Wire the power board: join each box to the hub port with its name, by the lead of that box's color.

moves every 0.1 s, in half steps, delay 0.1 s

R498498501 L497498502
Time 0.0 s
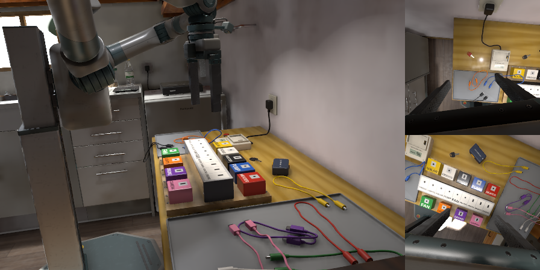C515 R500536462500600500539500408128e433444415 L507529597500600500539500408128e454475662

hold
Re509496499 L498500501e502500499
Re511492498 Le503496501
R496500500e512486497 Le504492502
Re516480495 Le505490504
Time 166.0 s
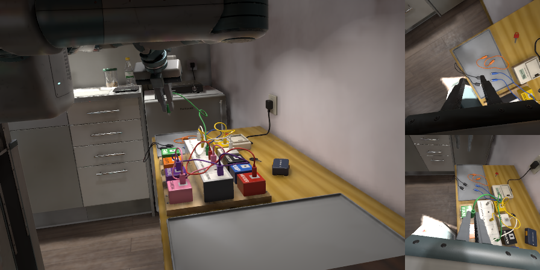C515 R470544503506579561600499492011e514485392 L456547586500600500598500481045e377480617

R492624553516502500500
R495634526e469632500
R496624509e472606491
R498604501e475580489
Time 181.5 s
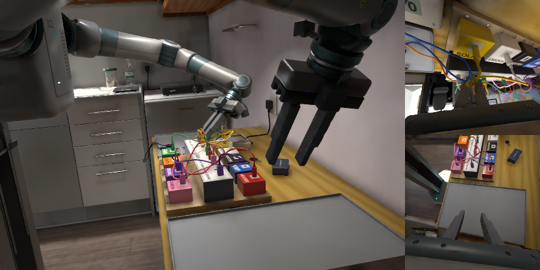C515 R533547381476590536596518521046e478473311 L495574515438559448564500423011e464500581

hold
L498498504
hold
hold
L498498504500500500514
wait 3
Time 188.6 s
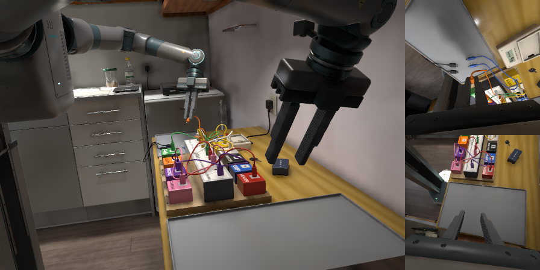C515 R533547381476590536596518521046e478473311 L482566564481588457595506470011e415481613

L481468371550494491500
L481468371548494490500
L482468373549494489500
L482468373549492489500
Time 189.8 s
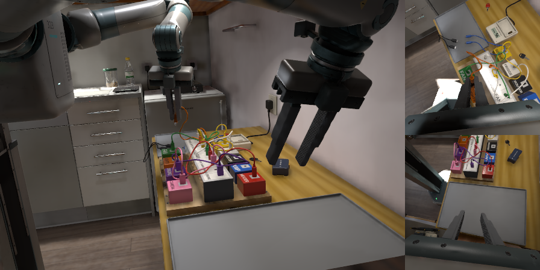C515 R533547381476590536596518521046e478473311 L475552504499593537599506486011e480459558

L488576430546496484500
L493608460540496485500
L495614484531498489500
L496604498518498491500
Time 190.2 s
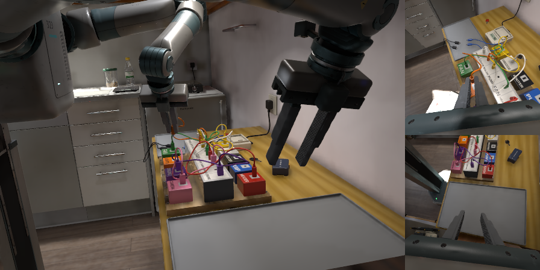C515 R533547380476590536596518521046e478473311 L473561491504579561600502490011e492467522

L498574501509500495500
L498542501
hold
hold
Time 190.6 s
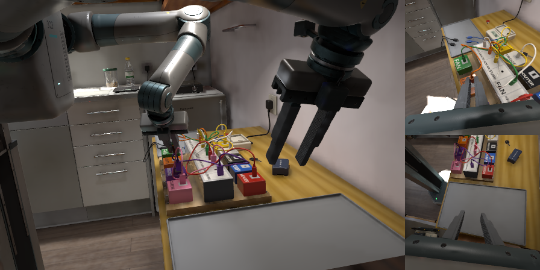C515 R533547381476590536596518521046e478473312 L473575491506574568600499492011e494480512

hold
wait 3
L498498504
hold
hold
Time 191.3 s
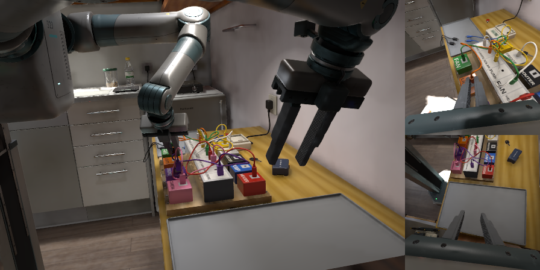C515 R533547381476590536596518521046e478473311 L473576491507574567600499491011e494480512

hold
L497500502
L497506502
L498512501503500501500
L498516501
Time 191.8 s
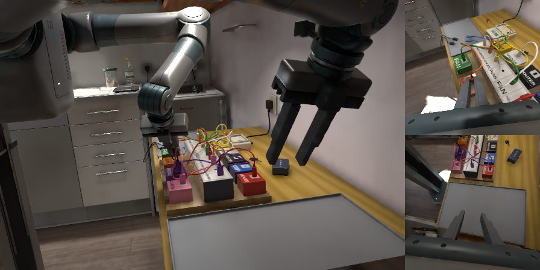C515 R533547381476590536596518521046e478473311 L473576491507574567600499491011e494480512

L498516501
L498516501
L498514501
L497512502
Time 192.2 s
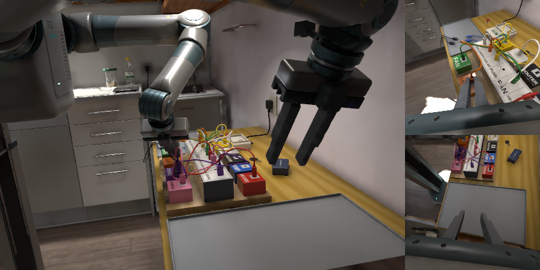C515 R533547381476590536596518521046e478473311 L473578491506572569600499491011e494482511

hold
L497510502
hold
hold
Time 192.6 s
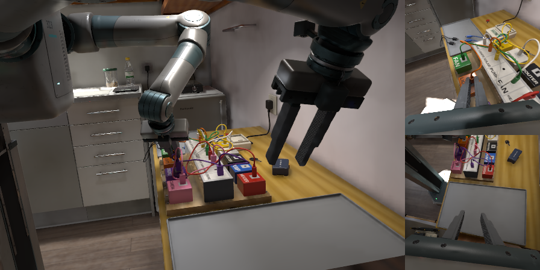C515 R533547381476590536596518521046e478473312 L473579491507572569600499491011e494483510

hold
L497512502
L497518502
hold
hold
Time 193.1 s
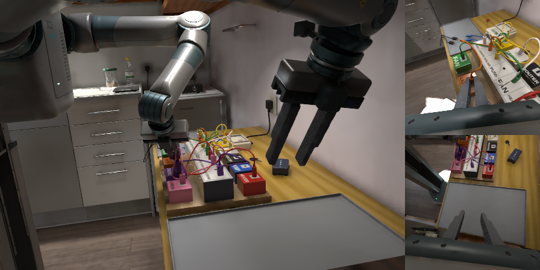C515 R533547381476590536596518521046e478473312 L473580491507572569600499491011e494484510

L497512502496500500500
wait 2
L497506502
L497500502
L497498502
hold
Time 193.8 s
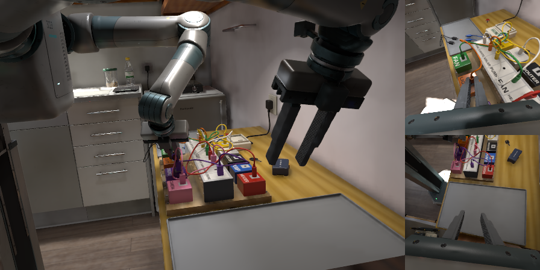C515 R533547381476590536596518521046e478473312 L473580491507572569600499491011e494484510

hold
L497498502497500499514
hold
L497498502500500500500
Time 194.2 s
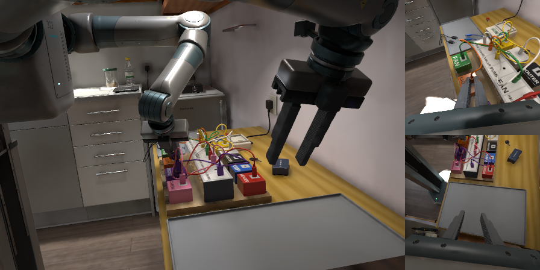C515 R533547381476590536596518521046e478473311 L473580491507573568600499491024e494483511

hold
hold
hold
L496478486
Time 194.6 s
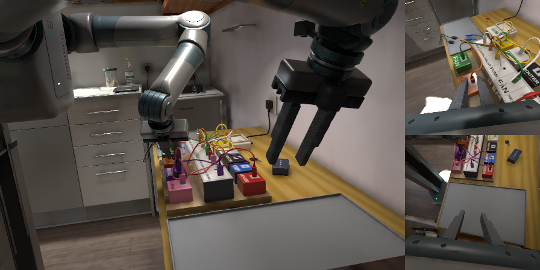C515 R533547381476590536596518521046e478473311 L473580491507573568600499491025e494483511

L494452471
L494420462496494498500
L494396466493488497500e496418498
L495378484488480496500e488372514
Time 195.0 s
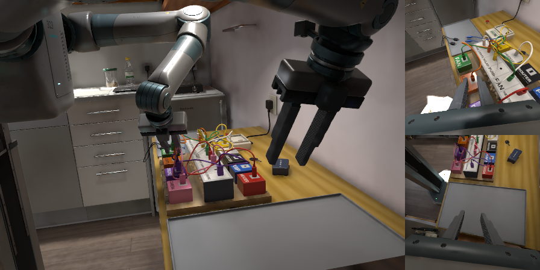C515 R533547381476590536596518521046e478473311 L473572487506573568600499492025e494480509

L498374508484472493500e480358549
L501396548481460492500
L504428584479450492500
L509466616479444492500
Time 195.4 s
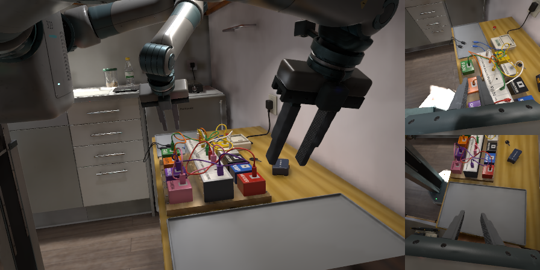C515 R533547380476590536596518521046e478473312 L473553489499579562599495509025e491459516

L511494631481442492500
L511510635484442493500
L509516637486442497500e425524690
L509518637489442497500e416532676
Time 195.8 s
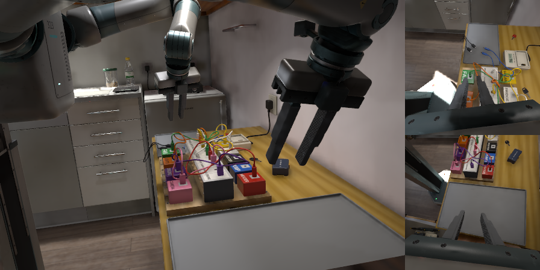C515 R533547381476590536596518521046e478473312 L475552509484585550591494540025e484455547

L509518639490444499500e406530663
L511518640494444501500e407526640
L510520638495444503503e409528620
L511528635498442504500e417530599
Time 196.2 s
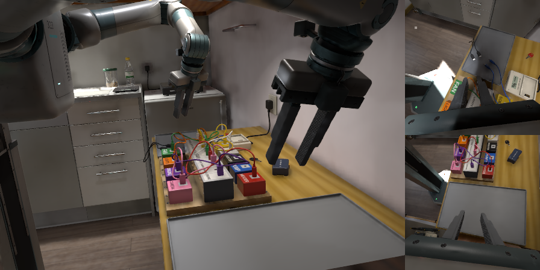C515 R533547381476590536596518521046e478473311 L477555531470588537574497568025e469459575

L510542629500440507505
L508564614501442509500
L506588596502444511509
L505612567503450510500
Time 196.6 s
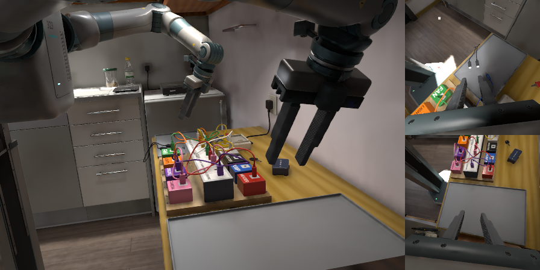C515 R533547381476590536596518521046e478473311 L479562551455586523548501588042e456465590

L502624543506458510504
L501618521505468509500
L498598508506476506500
L498562501e519538484
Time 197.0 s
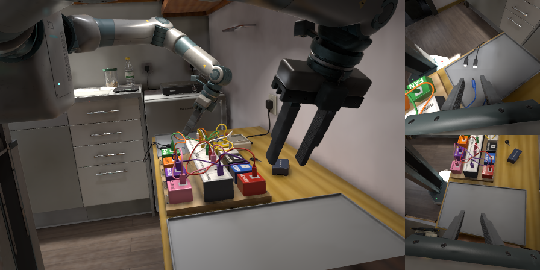C515 R533547381476590536596518521046e478473311 L480581558445583514526501597046e457478591

Re505500504 L497532499
hold
hold
hold
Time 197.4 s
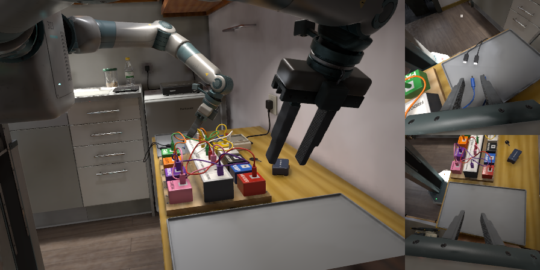C515 R533547381476590536596518521046e478473311 L480587558444582512521500598046e459482589

hold
hold
L498514501498500501476
L500528500
L500538500e508540490
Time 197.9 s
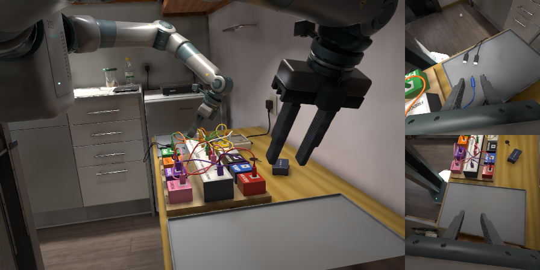C515 R533547381476590536596518521046e478473311 L480587558445582512521500598031e459482589

L500536500500498500500e505538492
L498524501e501532497
hold
hold
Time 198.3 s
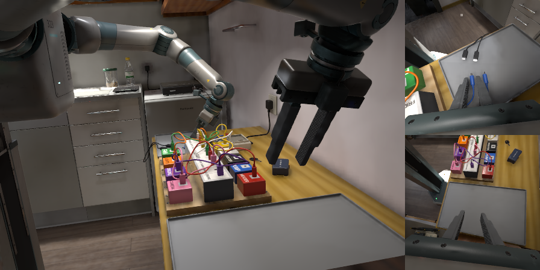C515 R533547381476590536596518521046e478473311 L480593558444582512521500598022e460487588

hold
hold
L498500501500500500478
hold
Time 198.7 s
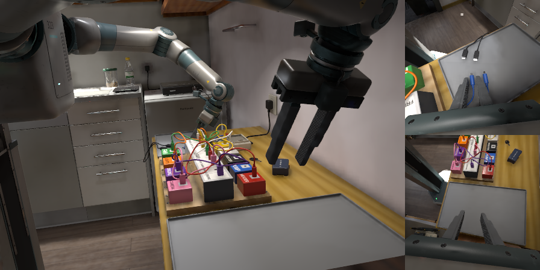C515 R533547381476590536596518521046e478473311 L480594558444582512520500598022e459488588

hold
hold
hold
hold
L496470500496504500500
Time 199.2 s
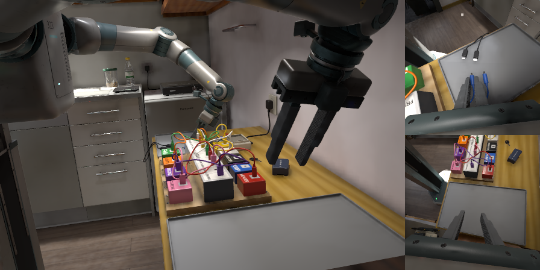C515 R533547381476590536596518521046e478473311 L480594558444582512521500598011e459488588

L493438500489510502500
L487398498479518503500
L482374497466528506500
L479360496459534506500
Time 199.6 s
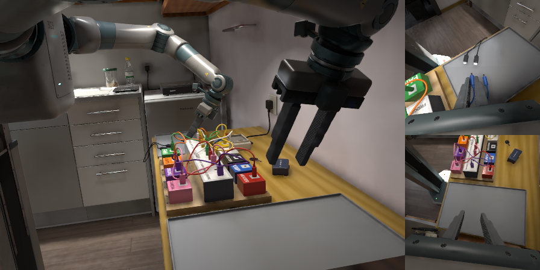C515 R533547381476590536596518521046e478473311 L479584558444582510527507596011e457484591

L476354496455536506500e450440537
L476352496455538506500e451440531
L476352496453538507500
L477354493452538505500
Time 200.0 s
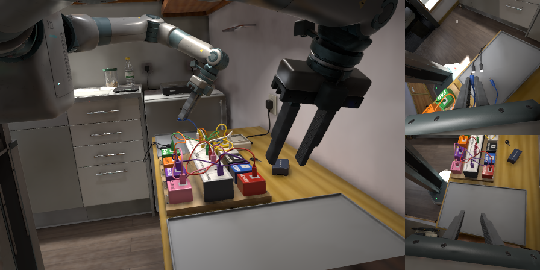C515 R533547381476590536596518521046e478473311 L476561557443582501545530584011e448474598

L479356489451538504500
L486374480447540501500
L494396466446542500500e490480503
L505430450443544499500e512494493
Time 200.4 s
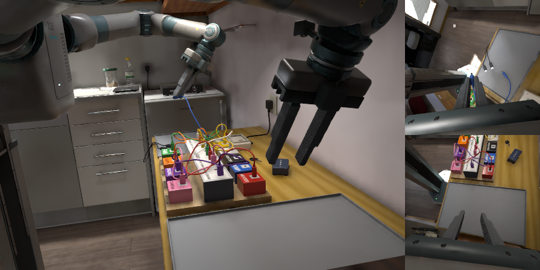C515 R533547381476590536596518521046e478474311 L473539555442581491561551561011e440468602

L516458437442544497500e530508484
L527490424441544495500e542522477
L532508418442542493500
L535522411442542488500
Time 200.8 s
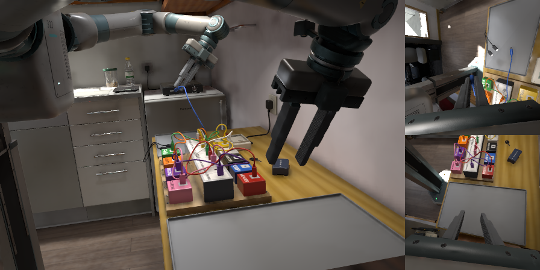C515 R533547381476590536596518521046e478473311 L476533545439577481573564526011e442468600

L536524408442540488500
L538526407441540487500
L538528407440540485500
L538528407440538482500e551552460
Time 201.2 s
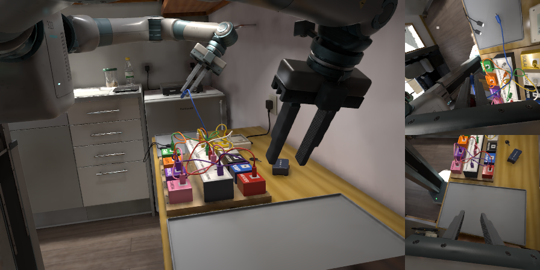C515 R533547381476590536596518521046e478473311 L482536531438573471578561488011e451475595

L538528407440538482500
L536528408441536479500
L536528408441536479500
L536528408442534477500
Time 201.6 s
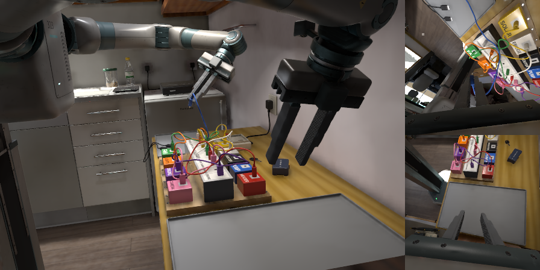C515 R533547381476590536596518521046e478473311 L489541516438568461577543453011e459483589

L539530409442534477500
L537542410443532476500e541570443
L534560417446530476500e537574441
L524588439459520482500e526574450
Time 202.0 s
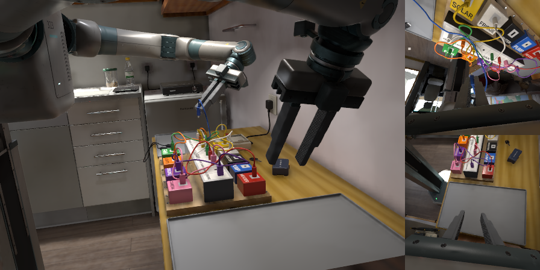C515 R533547381476590536596518521046e478473311 L495547501438561452569515429011e465494581

L513612464474512488500
L505614485
L500598496
L498564501
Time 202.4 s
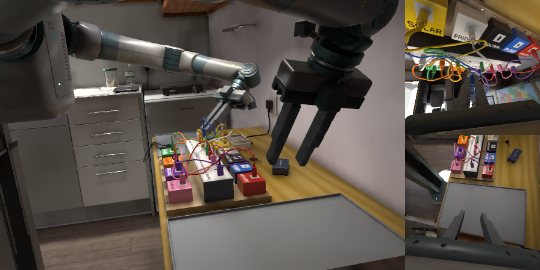C515 R533547381476590536596518521046e478473311 L498564495437557447564499423011e469506574

hold
hold
hold
hold
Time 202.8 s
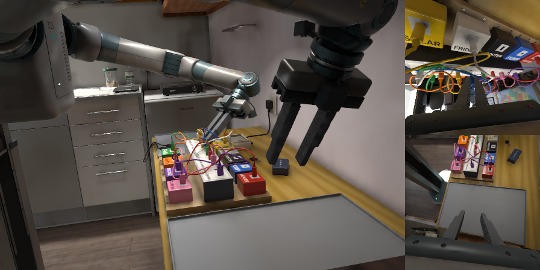C515 R533547381476590536596518521046e478473311 L498570495438558447564499423011e468510572

L497506502
L498512501
L498518501
L498518501
L498516501
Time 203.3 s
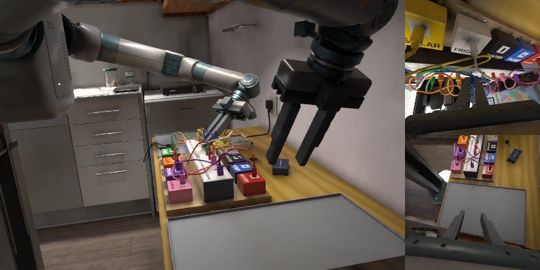C515 R533547381476590536596518521046e478473311 L498571494438558447564499423011e468511572

L497516502
hold
hold
hold
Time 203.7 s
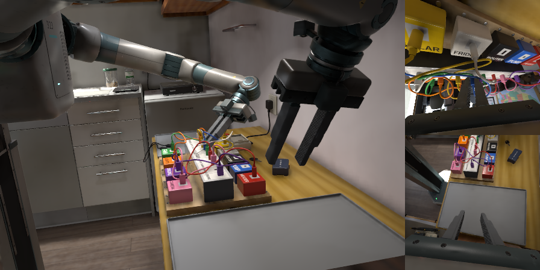C515 R533547381476590536596518521046e478473311 L498573494437557447564499423011e469512571

L497512502
L497514502
L497516502
L498518501
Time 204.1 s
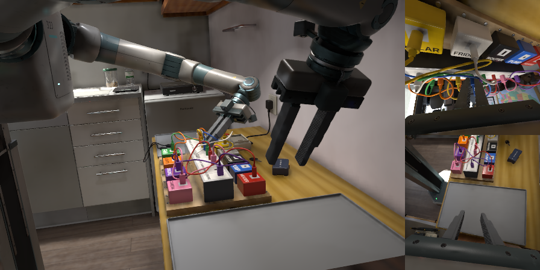C515 R533547381476590536596518521046e478473311 L498573494437557447564499423011e469513571

L498518501
L498518501501500497500
L498518501
L498520501
